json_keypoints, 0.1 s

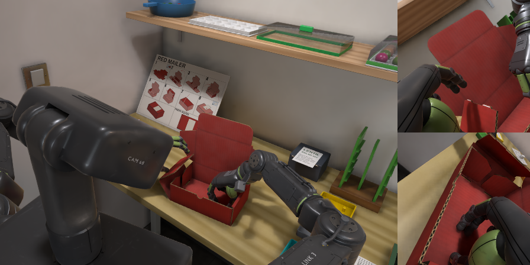R 547 -53 18, 0 0 -100, 17 99 0, 33, tips 15 23 124, 24 72 126, 6 71 126, -10 40 67, -21 39 59. L 557 119 125, 52 -43 -74, -58 46 -67, 74, tips 14 -4 125, 24 -93 125, 6 -93 126, -10 -40 66, -21 -39 59. Base. Camera -199 -249 715, 81 31 -50, 39 -92 6
{"right": {"points": [547.0, -52.9, 137.8, 542.8, -79.5, 17.9, 551.8, -27.4, 17.7], "thumb": [14.6, 23.4, 124.3], "index": [23.6, 71.6, 125.7], "middle": [6.5, 70.9, 125.6], "ring": [-10.1, 40.0, 66.5], "little": [-21.2, 38.8, 59.3]}, "left": {"points": [495.1, 170.0, 214.2, 529.7, 140.5, 93.5, 584.5, 96.9, 156.8], "thumb": [13.9, -3.6, 124.6], "index": [23.6, -93.2, 125.2], "middle": [5.8, -92.8, 125.7], "ring": [-9.8, -40.1, 66.1], "little": [-21.5, -39.3, 59.5]}, "base": [0.0, 0.0, 0.000]}

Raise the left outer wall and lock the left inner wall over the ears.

{"right": {"points": [546.6, -52.5, 124.3, 541.2, -84.6, 5.3, 551.0, -28.2, 3.4], "thumb": [14.9, 23.6, 124.4], "index": [23.6, 78.6, 126.9], "middle": [7.1, 72.5, 126.5], "ring": [-9.5, 40.1, 67.0], "little": [-20.9, 38.8, 59.3]}, "left": {"points": [492.6, 157.4, 208.3, 527.9, 134.6, 85.6, 590.4, 94.9, 150.4], "thumb": [19.7, -0.2, 124.3], "index": [23.6, -93.4, 125.2], "middle": [5.8, -92.9, 125.7], "ring": [-9.8, -40.2, 65.9], "little": [-21.2, -39.3, 59.8]}, "base": [-0.1, 0.0, 0.000]}
